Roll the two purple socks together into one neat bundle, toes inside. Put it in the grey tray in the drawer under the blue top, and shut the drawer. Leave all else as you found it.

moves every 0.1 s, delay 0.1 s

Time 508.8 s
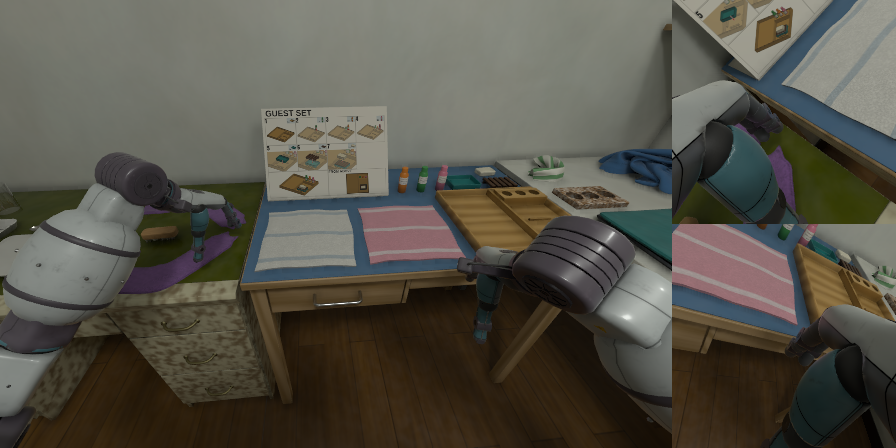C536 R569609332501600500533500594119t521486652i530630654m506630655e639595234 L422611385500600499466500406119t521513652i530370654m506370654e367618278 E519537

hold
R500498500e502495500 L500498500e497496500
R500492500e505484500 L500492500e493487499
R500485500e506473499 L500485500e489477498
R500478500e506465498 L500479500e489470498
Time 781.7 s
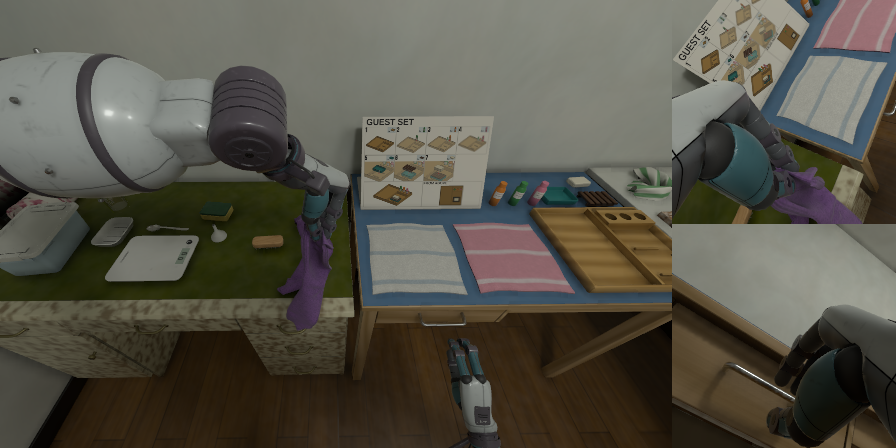C546 R577684312499523597499403523026t521535653i530581654m505581654e632623188 L493592336491599489440486421000t519453653i530438655m505437655e366536305 E500546

hold
hold
hold
hold
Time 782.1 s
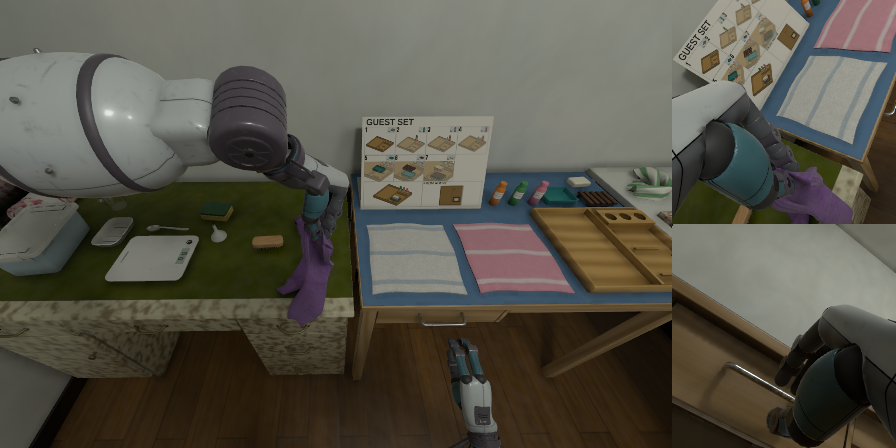C546 R577684312499523597499403523026t521535653i530581654m505581654e632623188 L493592336491599489440486421000t519453653i530438655m505437655e366536305 E500546

hold
hold
hold
hold
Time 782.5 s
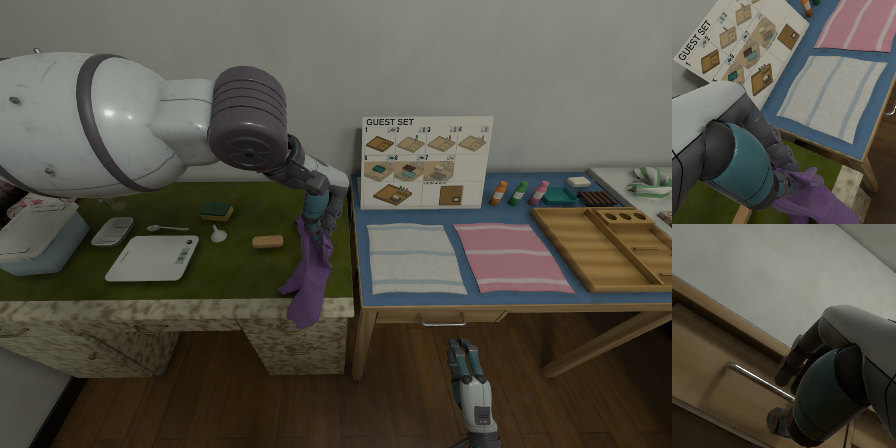C546 R577684312499523597499403523026t521535653i530581654m505581654e632623188 L493592336491599489440486421000t519453653i530438655m505437655e366536305 E500546

hold
hold
hold
hold
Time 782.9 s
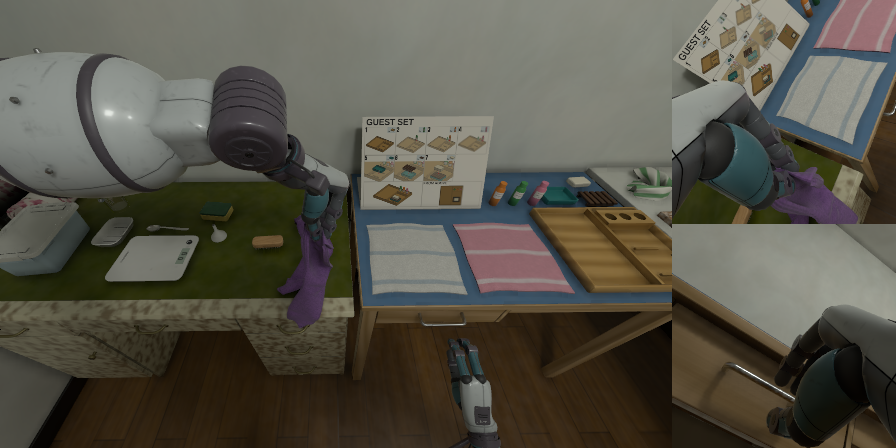C546 R577684312499523597499403523026t521535653i530581654m505581654e632623188 L493592336491599489440486421000t519453653i530438655m505437655e366536305 E500546

hold
hold
R499483499497500500500t500499500i500502500m500502500 L497489502e499491498
R497465497494500500500t500495500i500505500m500505500 L494478504499500501500e498483497
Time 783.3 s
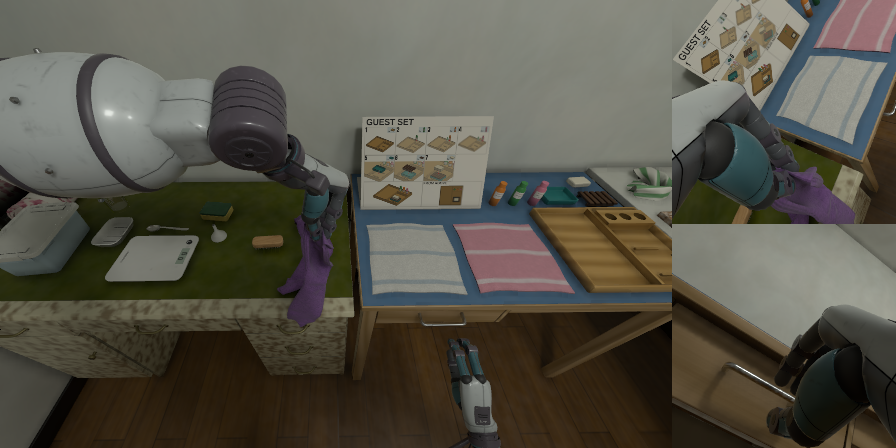C546 R577684312499523597499403523026t521535653i530581654m505581654e632623188 L493592336491599489440486421000t519453653i530438655m505437655e366536305 E500546

R497454496492500500500t500492500i500508500m500509500 L492470505
R496456495492500500500 L492471504498500501500
R494456499491500500500i500504500 L491472505
R490456503490499500500 L489473507499500501500
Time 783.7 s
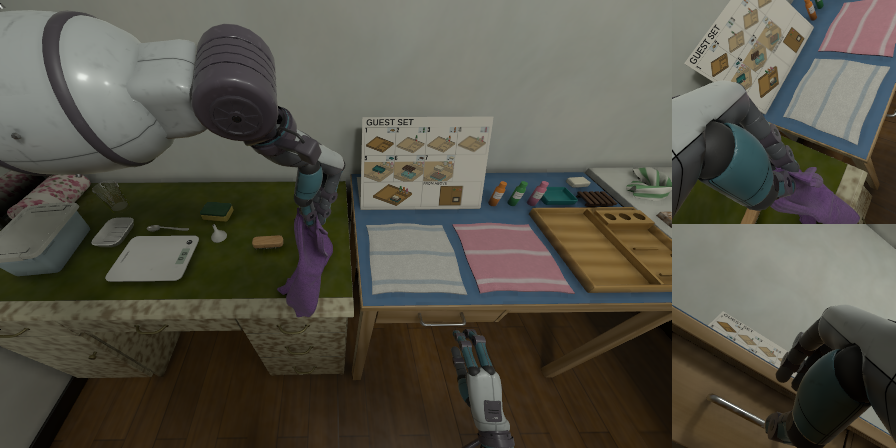C546 R575669311500533594499406533040t521528653i530588654m505589654e641612184 L490582338490599488440485421000t519453653i530438655m505437655e364530303 E500546

R484458511488498500500 L482478507498500501500
R476462518486497499500 L475481507498500501500
R469469527484496499500e505499516 L468488506e481495480
R465475532484495499500e501509525 L465493506499500501500
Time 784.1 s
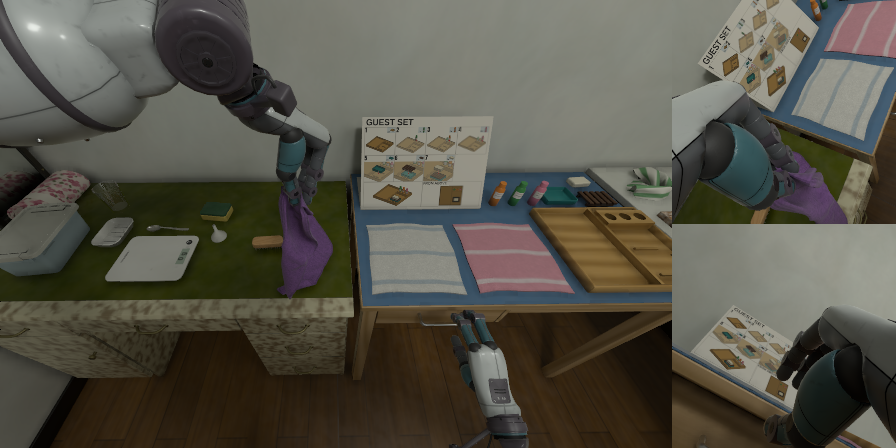C546 R569653315498550587498413550043t521527653i530590654m505590654e648602185 L483572341489598486440482422000t519453653i530438655m505437655e360527299 E500546

R464479534484495499500e498514534 L466497505499500501500
R465480534484495499500e497516543 L468498505499500501500
R465482533484495500500e491522543 L468497506499500501500
R464484531484496500500e481531541 L467498505
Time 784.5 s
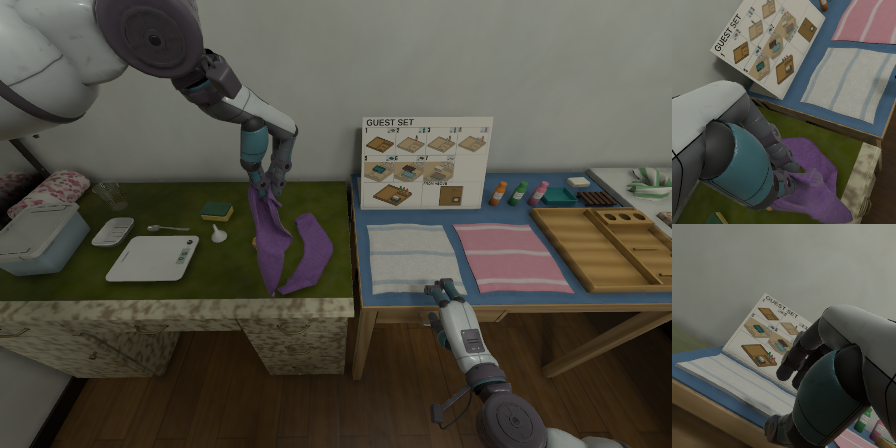C546 R555645327495568573493427568043t521526653i530590654m505590654e648608197 L469570343489598485440481422000t519453653i530438655m505437655e352527290 E500546

R459485527484496499500e469541539 L467497505499500501500
R455488522485497499500e463542545 L466499504
R452493515485497499500e462537551 L467501504
R451496511486498498500e461532553 L469501504
